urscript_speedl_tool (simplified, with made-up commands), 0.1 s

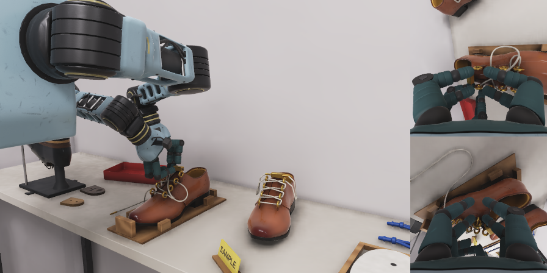R -120 279 993, 29 95 -9, 87 -22 44, 12, tips 19 -14 131, 19 14 131, -19 14 131, -19 -14 131. L -88 260 924, 54 74 41, -49 67 -56, 12, tips 19 14 109, 19 -14 109, -19 -14 109, -19 14 109. Base. Camera 396, 0 18 98, 100 2 0

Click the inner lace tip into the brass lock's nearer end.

right: speedl(in_tool([0.000, 0.000, 0.000, 0.00, 0.00, 0.00]), a=5)
right: rq_move(249)
right: set_thumb([0.000, 0.000, 0.000])
right: set_index([0.000, 0.000, 0.000])
right: set_middle([0.000, 0.000, 0.000])
right: set_ring([0.000, 0.000, 0.000])
left: speedl(in_tool([0.000, 0.000, 0.000, 0.00, 0.00, 0.00]), a=5)
left: rq_move(228)
left: set_thumb([0.000, 0.000, 0.000])
left: set_index([0.000, 0.000, 0.000])
left: set_middle([0.000, 0.000, 0.000])
left: set_ring([0.000, 0.000, 0.000])
set_base([0.000, 0.000, 0.00])
